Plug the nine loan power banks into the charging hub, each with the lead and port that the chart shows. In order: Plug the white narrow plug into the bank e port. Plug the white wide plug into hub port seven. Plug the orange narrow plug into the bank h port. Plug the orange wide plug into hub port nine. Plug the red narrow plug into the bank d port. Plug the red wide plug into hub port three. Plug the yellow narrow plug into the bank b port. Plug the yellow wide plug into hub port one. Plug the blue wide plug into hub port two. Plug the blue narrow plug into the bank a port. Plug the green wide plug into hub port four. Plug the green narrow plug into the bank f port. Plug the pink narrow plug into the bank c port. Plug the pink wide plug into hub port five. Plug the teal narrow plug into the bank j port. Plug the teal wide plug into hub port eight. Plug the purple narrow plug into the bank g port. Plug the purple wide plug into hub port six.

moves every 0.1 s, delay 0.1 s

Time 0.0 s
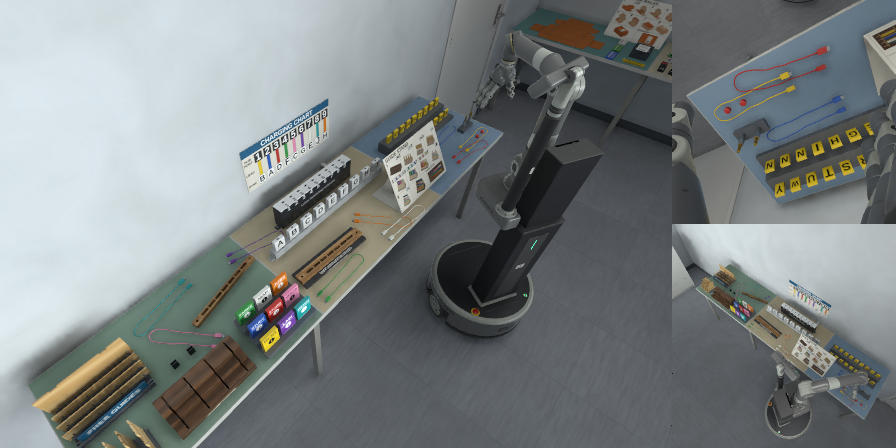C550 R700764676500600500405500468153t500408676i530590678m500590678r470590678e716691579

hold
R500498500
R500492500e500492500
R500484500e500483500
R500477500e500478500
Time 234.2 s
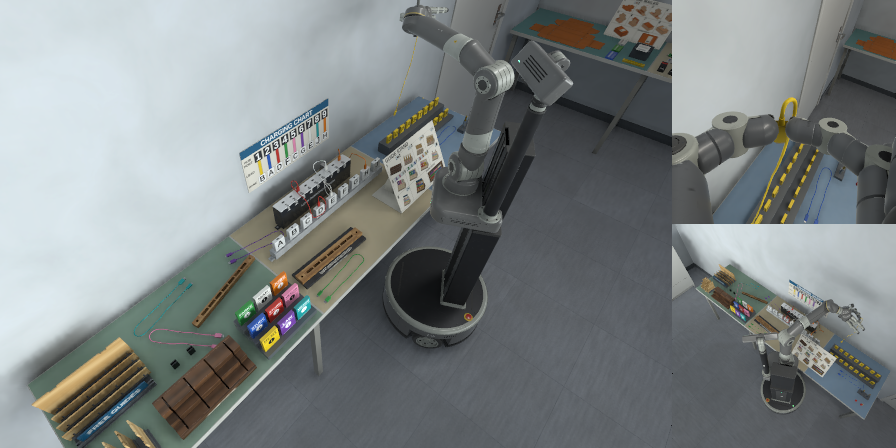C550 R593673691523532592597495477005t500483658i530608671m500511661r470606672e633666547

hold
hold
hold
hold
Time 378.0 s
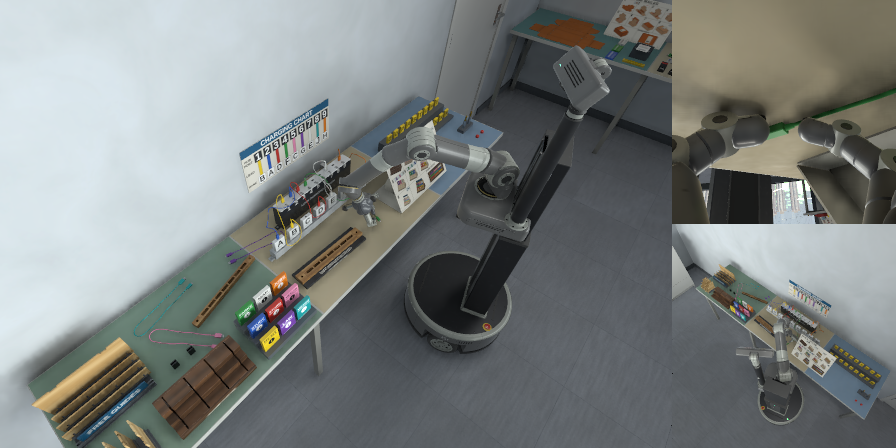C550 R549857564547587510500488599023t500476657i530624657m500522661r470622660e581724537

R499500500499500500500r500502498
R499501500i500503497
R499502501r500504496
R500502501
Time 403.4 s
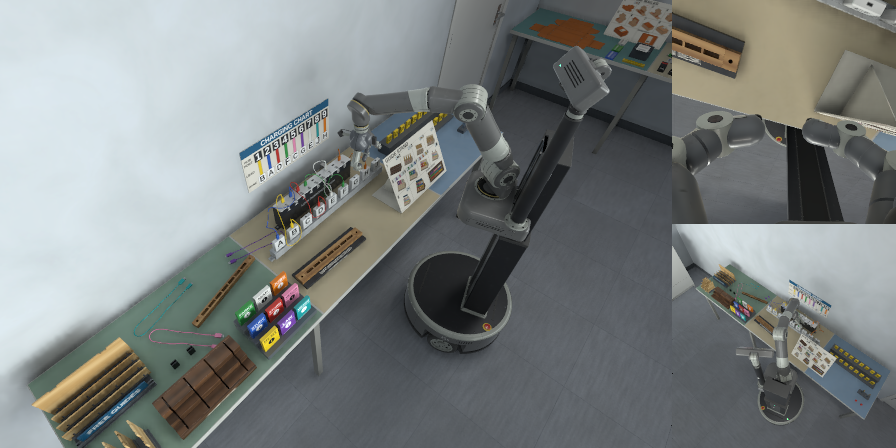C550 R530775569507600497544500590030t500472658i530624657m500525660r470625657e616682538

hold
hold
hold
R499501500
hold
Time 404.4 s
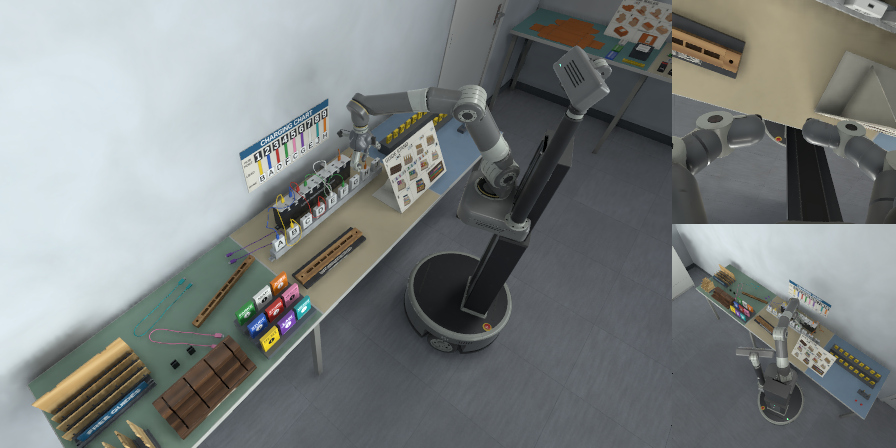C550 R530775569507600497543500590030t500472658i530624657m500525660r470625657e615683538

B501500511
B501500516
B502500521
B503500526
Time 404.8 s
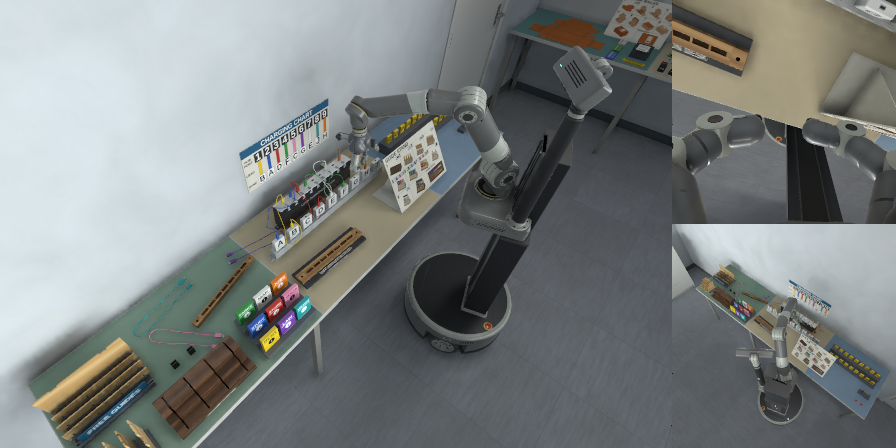C550 R528775563507600497540500592030t500472658i530624657m500525660r470625657e615683536

R500500499 B503500531
B504500535
B504500540
B505500544
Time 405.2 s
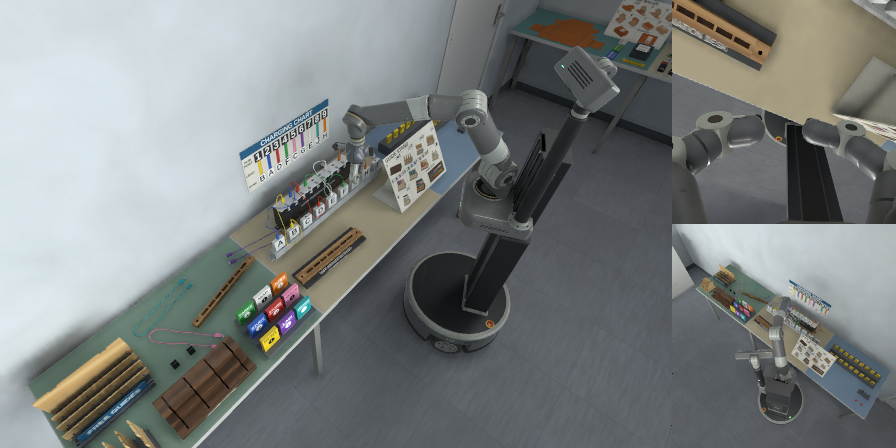C550 R526775548507600498530500595030t500472658i530624657m500525660r470625657e615683530

B505500549
B505500552
R500500499 B506500556
B507500560
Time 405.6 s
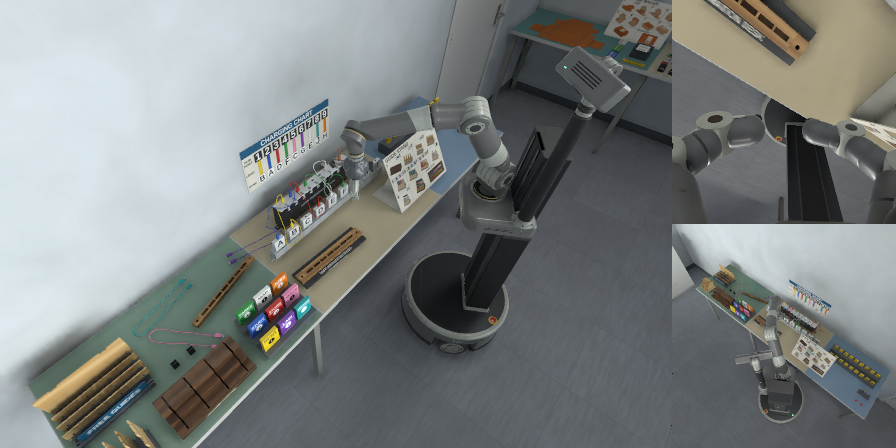C550 R524775525507600499516500599030t500472658i530624657m500525660r470625657e615683521

B507500564
B507500567
B507501570
B507501573
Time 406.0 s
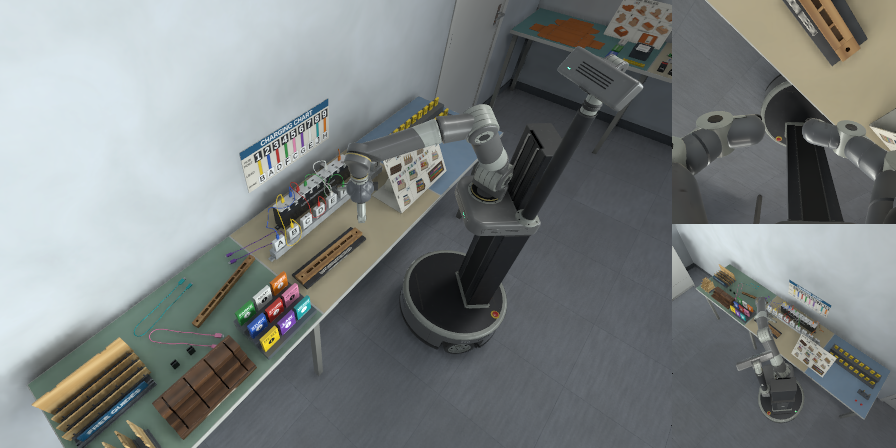C550 R527775494507600500496500600030t500472658i530624657m500525660r470625657e617683509

B508501575
B508501577
B508501579
R501500500 B508501581
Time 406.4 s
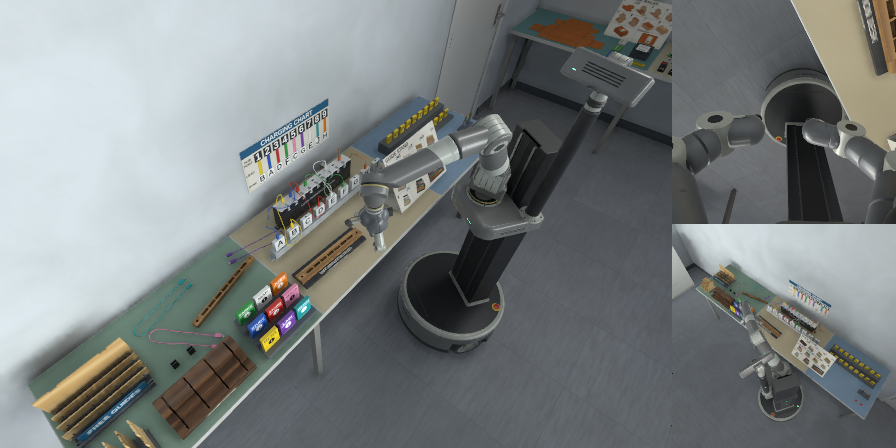C550 R539775460507600502473500596030t500472658i530624657m500525660r470625657e622683496

B509501583
B509501584
B509501584
B508501584
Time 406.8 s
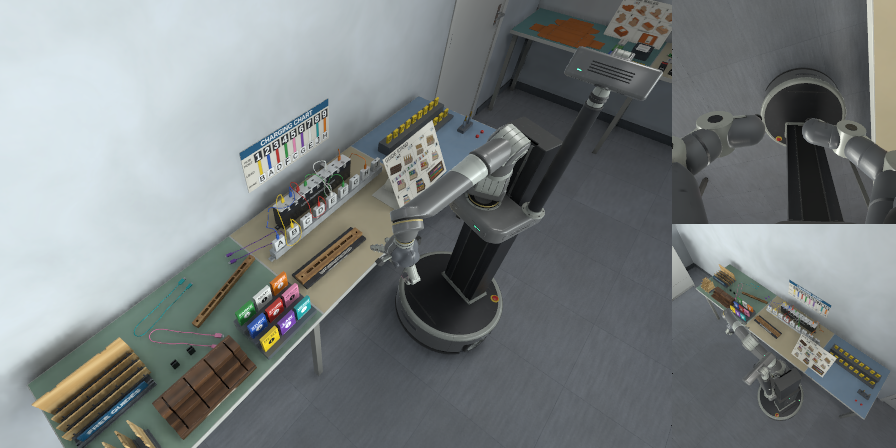C550 R560775427506600504449500586030t500472658i530624657m500525660r470625657e632683483

B509501585
B509501586
B509501586
B508501584
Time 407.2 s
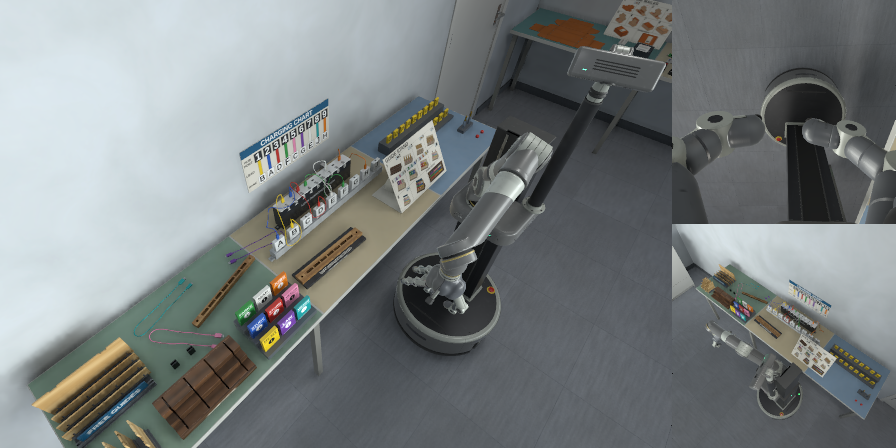C550 R590775400505600505428500570030t500472658i530624657m500525660r470625657e644683473

B508501583
B509501583
B509501581
B508501579
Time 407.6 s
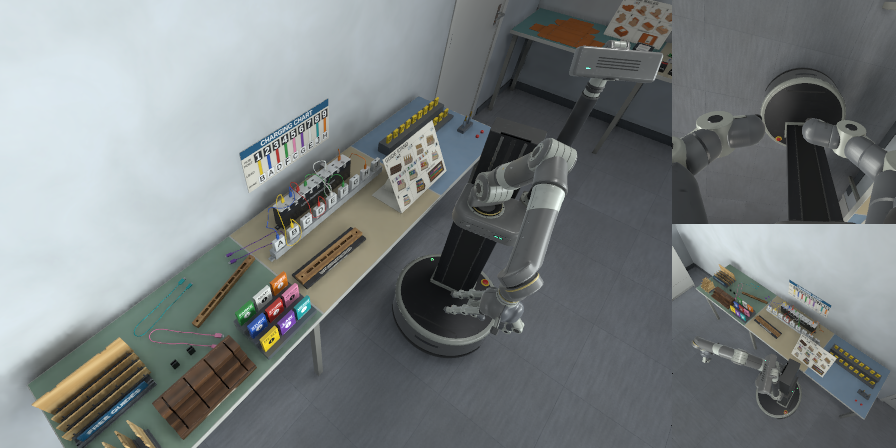C550 R625775382504600506413500549030t500472658i530624657m500525660r470625657e659683466

B507501578
B507501576
B508501573
B508501570
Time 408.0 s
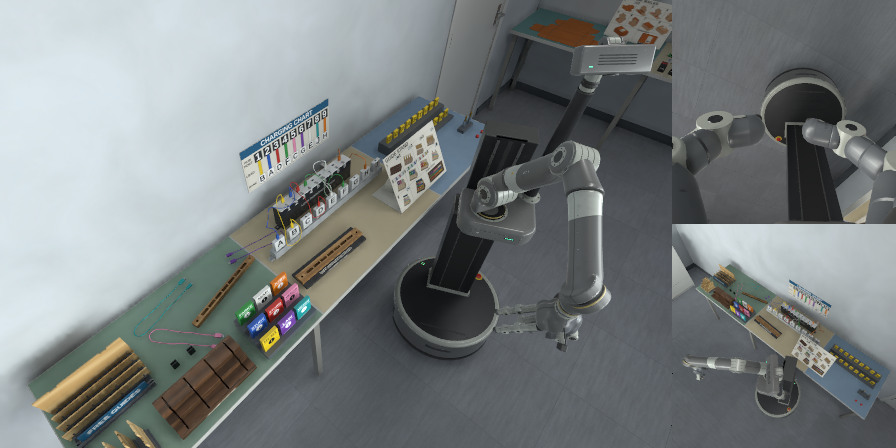C550 R660775374502600507404500528030t500472658i530624657m500525660r470625657e674683464

B507501567
B506501563
B506501560
B505501557
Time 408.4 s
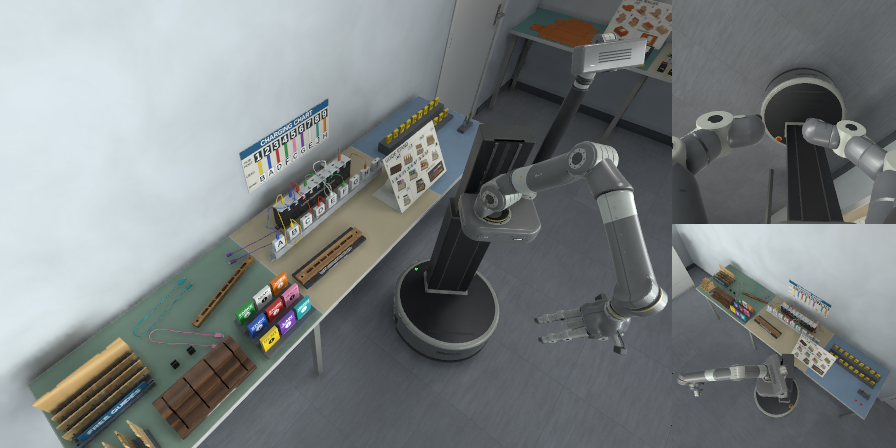C550 R691775374500600507400500508030t500472658i530624657m500525660r470625657e687683464

B505501553
R499499500 B505501549
B505501545
B504501540
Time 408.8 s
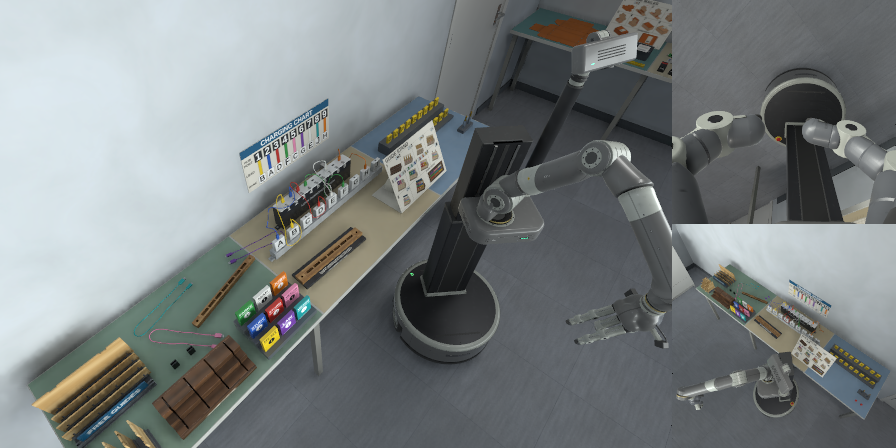C550 R715775378499600507400500492030t500472658i530624657m500525660r470625657e697683467

B503501535
B503501532
R499500500 B502501528
B502501522
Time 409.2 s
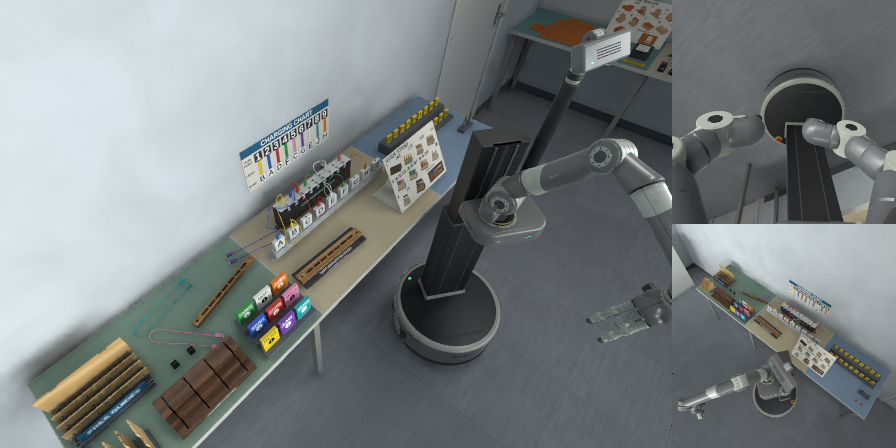C550 R730775382499600507402500481030t500472658i530624657m500525660r470625657e703683469

B502501517
R499500499 B501501512
B500501507
hold
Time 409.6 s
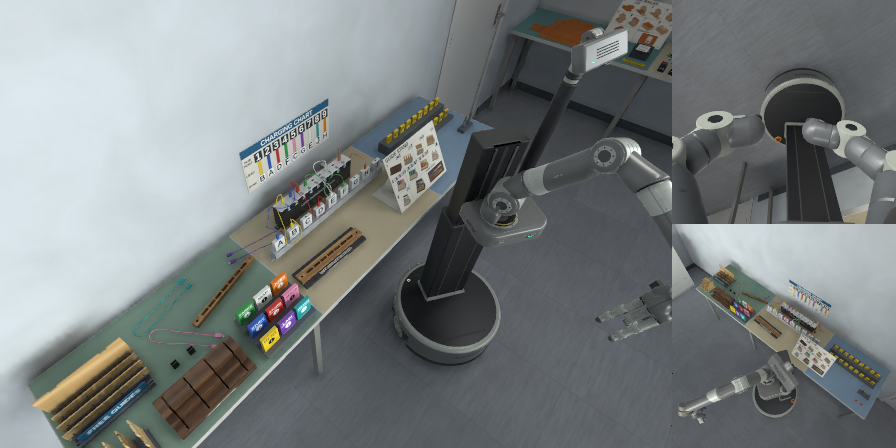C550 R737775385498600507403500477030t500472658i530624657m500525660r470625657e706683471

hold
hold
B500500499
B503500496
B507500491
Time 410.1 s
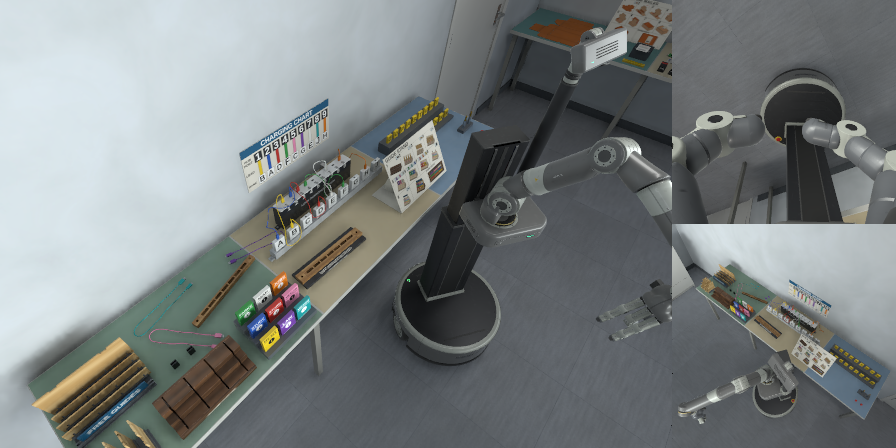C550 R737775385498600507403500476030t500472658i530624657m500525660r470625657e707683471

B511500483
B515500475
R499500499 B520499469
R499500499 B524499463
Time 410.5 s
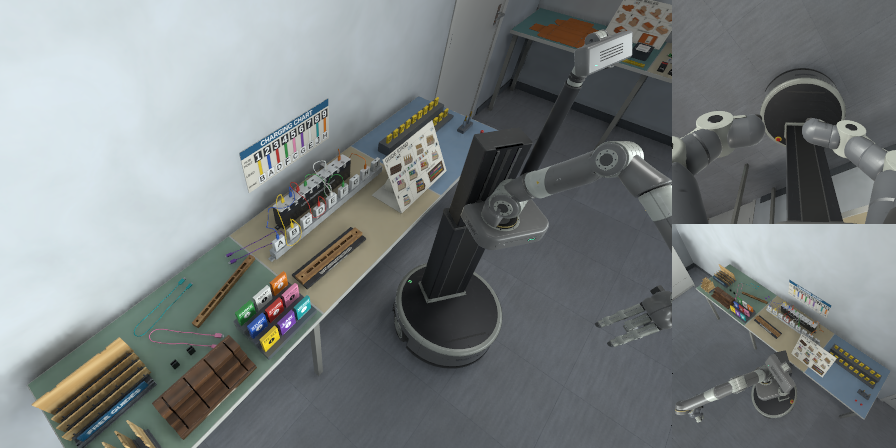C550 R733775378498600507402500480030t500472658i530624657m500525660r470625657e706683465

B528499457
B532498451
R499500499 B535498445
B539497442
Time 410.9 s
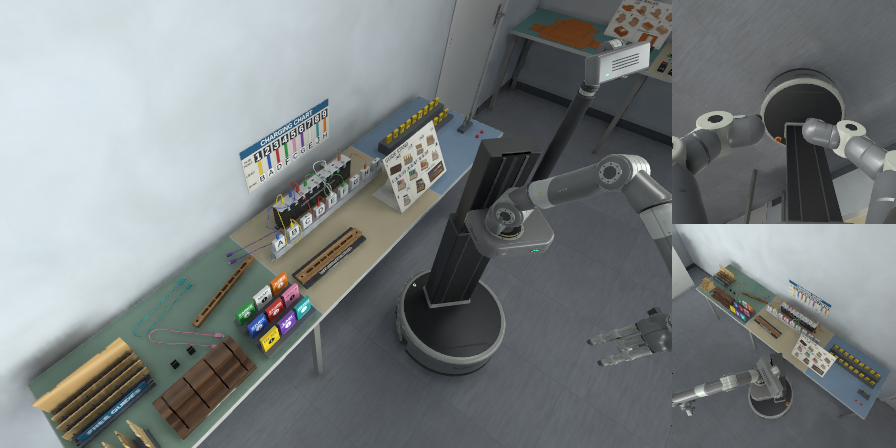C550 R719775360499600507400500491030t500472658i530624657m500525660r470625657e702683449

R499500500 B542497438
B545496434
B548496431
B551495430
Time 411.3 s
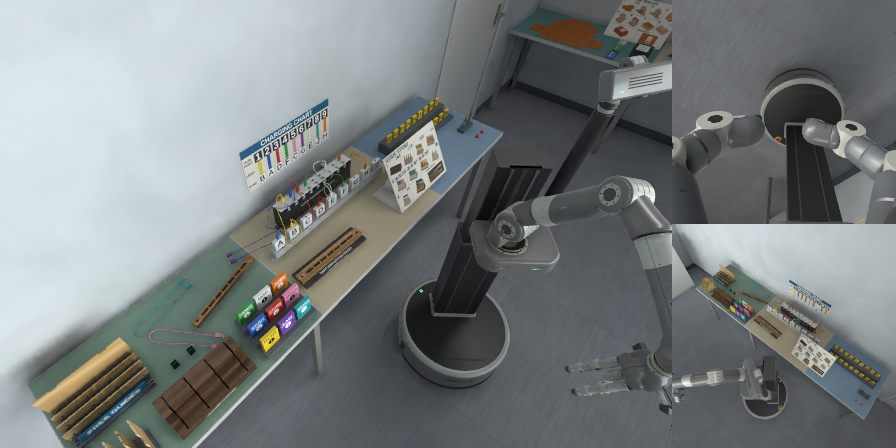C550 R693775334500600507400500508030t500472658i530624657m500525660r470625657e691683425

B554495427
B556495425
B557495424
R499500500 B559494422
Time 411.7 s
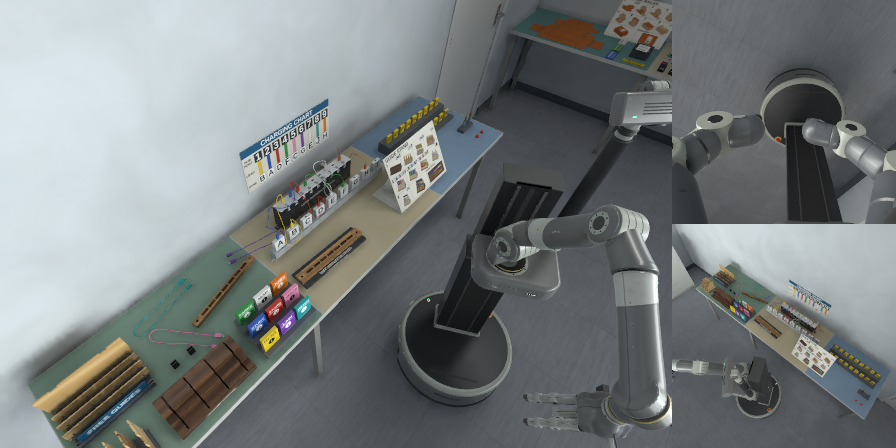C550 R653775309502600507405500530030t500472658i530624657m500525660r470625657e673683398

B561494421
B561494421
B562494420
B563494419
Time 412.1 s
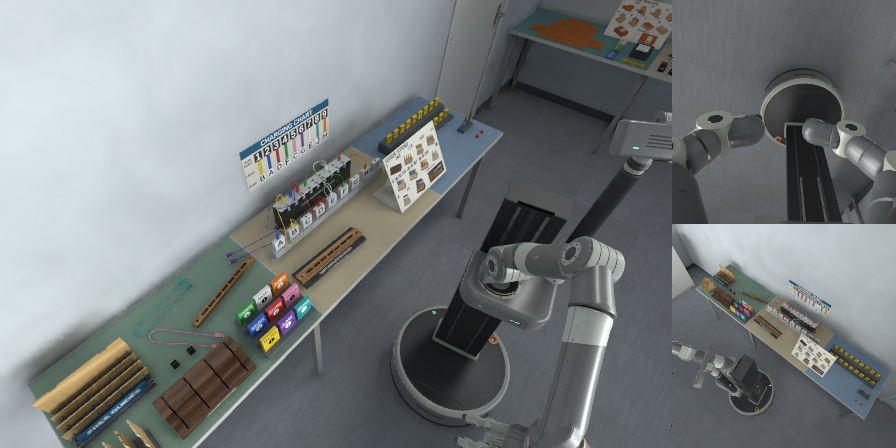C550 R604775292504600506415500553030t500472658i530624657m500525660r470625657e645683373

B562494419
B562494418
B562494419
B562494420
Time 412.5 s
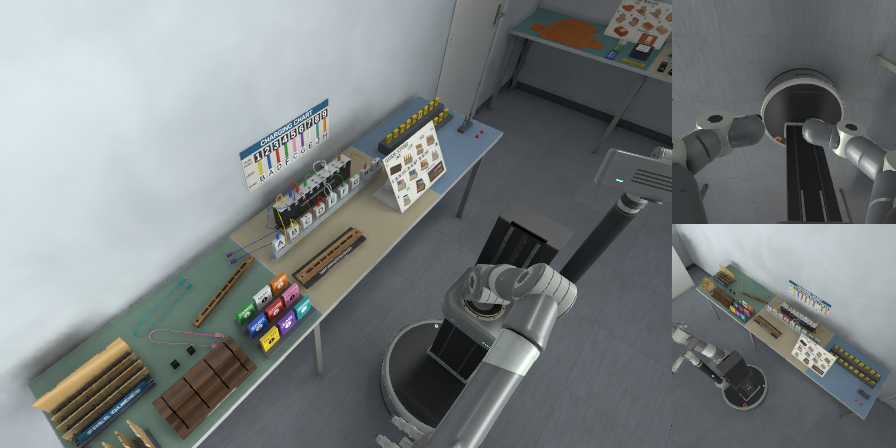C550 R550775287505600505432500573030t500472658i530624657m500525660r470625657e610683355

R499500501 B560494422
B559495424
B557495427
B555495428
